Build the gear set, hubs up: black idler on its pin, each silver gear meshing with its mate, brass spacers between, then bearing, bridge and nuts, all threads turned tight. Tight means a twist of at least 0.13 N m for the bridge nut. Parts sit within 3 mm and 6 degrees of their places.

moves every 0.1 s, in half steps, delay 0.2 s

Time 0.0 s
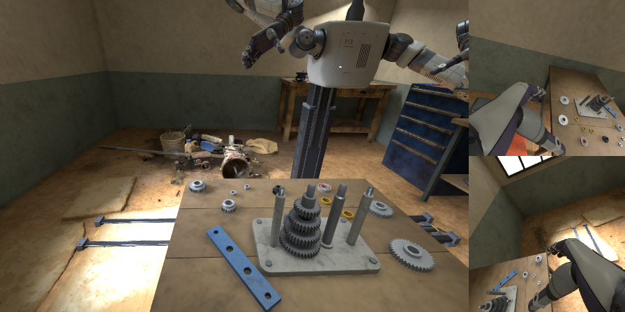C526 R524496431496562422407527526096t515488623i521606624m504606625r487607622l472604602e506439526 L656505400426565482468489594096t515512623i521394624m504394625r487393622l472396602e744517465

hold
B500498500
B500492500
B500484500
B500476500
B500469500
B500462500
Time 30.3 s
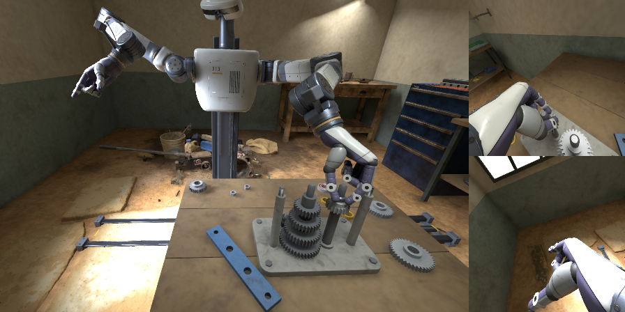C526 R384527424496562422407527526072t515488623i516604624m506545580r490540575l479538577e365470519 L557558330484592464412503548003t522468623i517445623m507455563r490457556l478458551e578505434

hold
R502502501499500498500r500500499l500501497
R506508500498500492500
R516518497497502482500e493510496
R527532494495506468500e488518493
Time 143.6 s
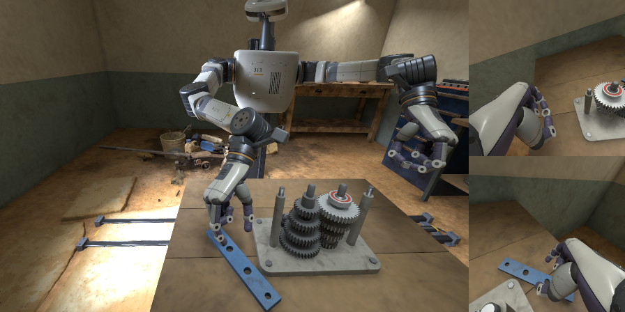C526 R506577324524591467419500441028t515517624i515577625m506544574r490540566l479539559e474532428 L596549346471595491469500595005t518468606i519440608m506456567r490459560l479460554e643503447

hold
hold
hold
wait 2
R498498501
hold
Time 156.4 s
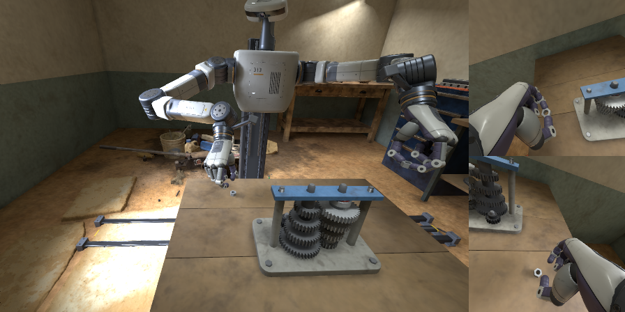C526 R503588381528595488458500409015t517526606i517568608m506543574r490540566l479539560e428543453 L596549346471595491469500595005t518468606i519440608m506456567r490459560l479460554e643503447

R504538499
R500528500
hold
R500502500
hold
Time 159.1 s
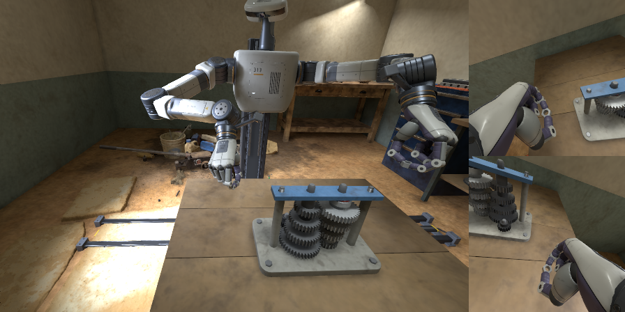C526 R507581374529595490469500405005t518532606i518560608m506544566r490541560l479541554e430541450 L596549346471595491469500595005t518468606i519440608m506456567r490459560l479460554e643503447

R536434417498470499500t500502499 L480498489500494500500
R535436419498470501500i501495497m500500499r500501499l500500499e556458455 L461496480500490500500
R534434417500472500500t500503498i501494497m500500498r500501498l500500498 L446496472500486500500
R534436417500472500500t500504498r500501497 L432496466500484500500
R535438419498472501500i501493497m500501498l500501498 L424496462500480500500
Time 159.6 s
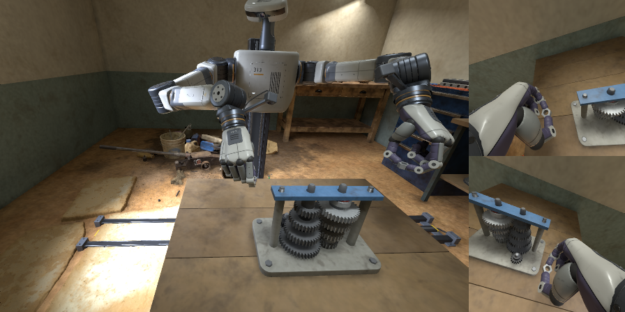C526 R517565353531595499495500400005t518532606i518560608m506544566r490542559l478541553e443533438 L590548343471595490465499594005t518468606i519440608m506456567r490459560l479460554e639502445

R535440421498472501500 L424496460500480500500
R531446427498474501500i501493496 L431500464498482501500e408494469
R525466443498480501500m500500499r500501499 L450508473498486501500e430500481
R517496464498488501500 L471518486
R508516483 L490524495
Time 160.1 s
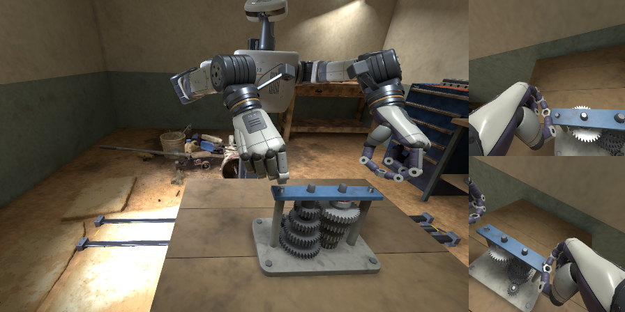C526 R525550333530595506519500402005t518532606i518560608m506545563r490543557l478542551e466521428 L572548334473595485451499587005t518468606i519440608m506456567r490459560l479460554e618502435

R500516494i501494497
Rt500502499i501496498
Rt500501499m500499502r500499501l501499501
Rm500499503r500499502l501499502
Rr500499502
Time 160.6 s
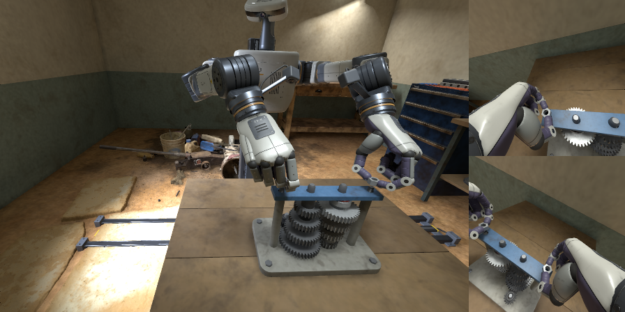C526 R526551330530595507522500403005t518532606i518560608m506545563r490543556l478541551e476518426 L570551332473595484449500586005t518468606i519440608m506456567r490459560l479460554e613504434

Rm500500502r500499502
R500502500 L500504500
R500508500 L501508502500498500500
R500512500 L501512502
R499512498 L502512499
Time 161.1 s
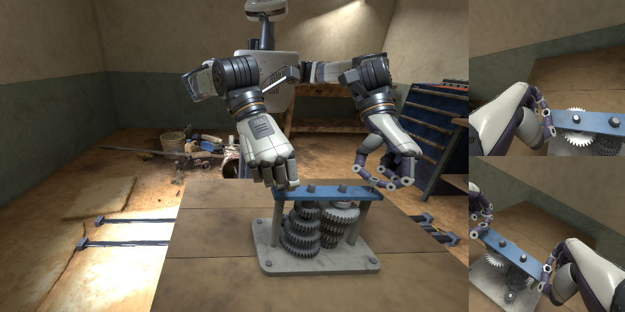C526 R527552330530595507522500403005t518532606i518560608m506544566r490542559l479541553e476518426 L570552332473595484449500586005t518468606i519440608m506456567r490459560l479460554e613504434

R499508498 L501510498
R500508500 L500508500
R501506502 L498506501
R500504500
L500502500i500504499
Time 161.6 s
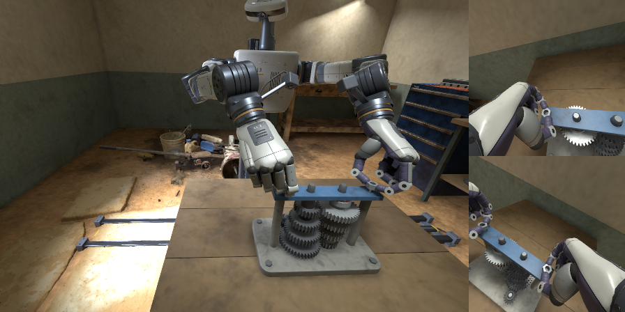C526 R526554330530595507522500403005t518532606i518560608m506544566r490542559l479541553e476520426 L570554333473595484448500586005t518468606i519439608m506456567r490459560l479460554e613505434

Lr499499499
Lt500499499
R500500500502502499500 L500502500500504500500t500498499i501505498
R500502500502526499500 L499502498503526495500t500497498m500499499r500499499l500499499
R500502500500554500500 L499502498505552488500t500498499m500499498r500499498
R499502502500572500500l500500501 L499502496505570482500t499499499i500504498r500500499
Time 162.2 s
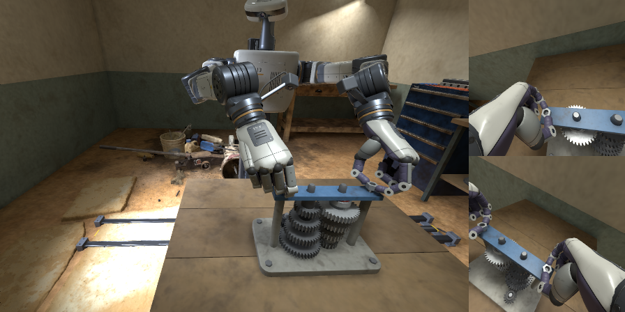C526 R527554330530595505516500401005t518532606i518560608m506544566r490542559l479541553e475520426 L570554332473595486454500589005t518468606i518440608m506456566r490458559l478459553e614506434

R501502502499584498500t500502498 L499500496504576472500
R501502502498592494500t500503498i501495497m500500499r500501499l500500499 L499500496501582460500t499498499i501505498
R501502504496598493500t500504498i501494497m500500498r500501498l500501498 L497500497494586452500t499497498i501506497r500499499l500500499
R501502504493604492500i501493497m500500497 L497500497487590448500t499496498m500500499e472498496
R502500501493596492500t500505498m500501498r499501498 L498500499479594450500t500495498i501507497r500499498
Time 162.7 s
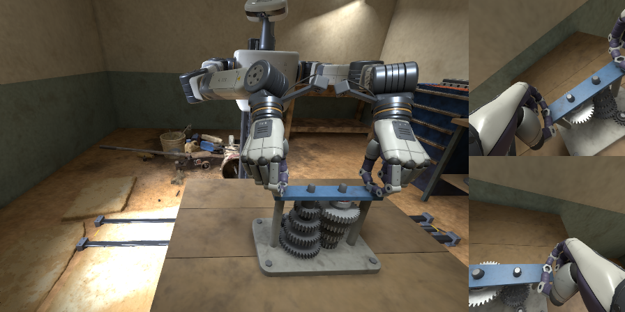C526 R526554330529594484453500412005t518532606i519560608m506544566r490542559l478541553e473520426 L571554332493600500512501599005t518468606i518440608m506455565r490458558l478459553e610509433

R502500501494576493500l500500499 L498500499473596456500m500500498
R501502502497546497500m500501499 L499500498477572471500t500495497l501500499
R500502500500520500500t501505497r500500499 L499500498488536487500
hold
Rt501502498i501495497 Li501506497
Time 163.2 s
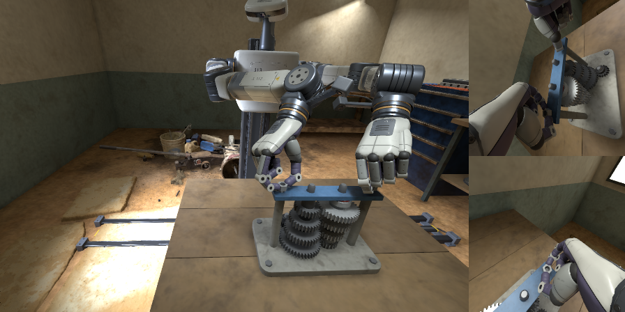C526 R526554330517592464410500457005t518532607i518560608m506545563r489543556l478542551e492518426 L571554331521595476574501567005t518468607i518440608m506455563r490457556l478459551e610510433

R500502500500500500500t500501499i500496498m500499501r500500501l501500501
Rm500499502r500499502l501499502
Rm500499503r500499502 Lt499495497
Rr500499502
hold
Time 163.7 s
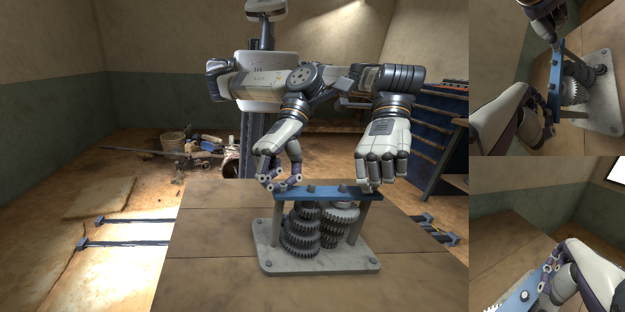C526 R526554330517592464410499457005t518532606i518560608m506544565r490542558l478541553e493518426 L571554331521595475575500566005t518468607i518440608m506455563r490457556l478459551e610511433

R499502498
hold
R501502498
Lt499496497
Rm500500501l500500501 Lt499495497
Rt500502499
R499502498500498500500i500497499m500500499 L499500498502498499500t499497498i501504498
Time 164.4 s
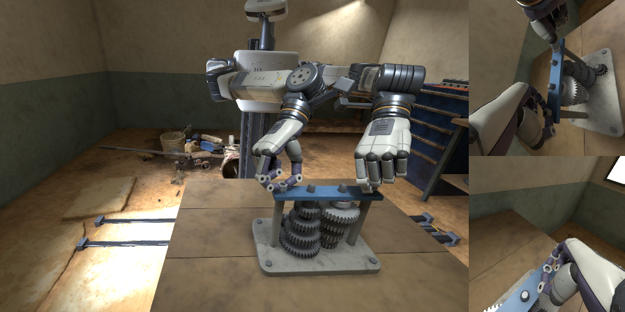C526 R526554330517592464410499457005t518532606i518560608m506544566r490542559l478540553e494518426 L571554331521595476575501566005t518468607i518440608m506455563r490457556l478459551e610511433

R499502498502488499500t500501500i500499500m500500499l500500499 L500500500505490503500t500499500i500501500
R499502498504468501500t500498500i500501500 L500500500509470510500t500502500i500499500
R499504496507430504500t500496500i500504500e413508496 L502502499517436524500t500504501i499496500
R497502497509402508500t499494500i499506499m500500501r500500501l501500501 L502502499524412539500t500506501i499494499m500500501r500500501l500500501
R497500497510394514500t499497500i499506499m500499505r500500502l500500503 L502500499523408550500t499504499i499494499m500501505r500502504l500501503e496486501
R499498498509398516500i500503500m500500506l500500503e457494502 L502500501516412554500t499501499m500502507r500501503
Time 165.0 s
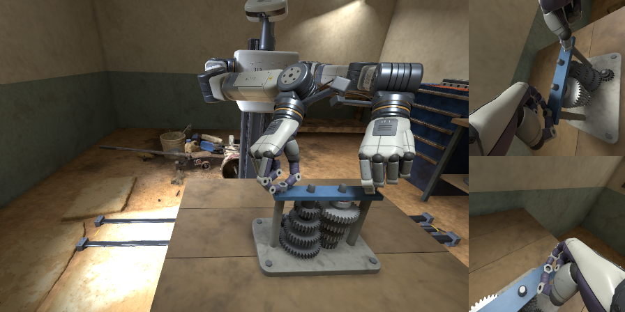C526 R527555330525593474429500430009t518529606i518563608m506544566r490542559l478540553e479520426 L571554332515598490552501585010t518471607i518437608m506455563r490457556l478459551e607509432

R503498497506406521500m500500506r500500502l500500503 L507500502505416546500i500499500m500501507r500502506l501502505
R503496497501414527500i500499500r500500502e507472496 L505504503500418537500m500500506l500500503
R503498497499418534500m500500502r500500502 L501502504496418530500m500499504r500500504l500500503e521510502
R499496496491418542500m500500501r500500502l500500502 L499500502492410523500r500500502l500500502e499528498
R502500499485414548500r500500502 L499500502489400520500m500500501r500500502
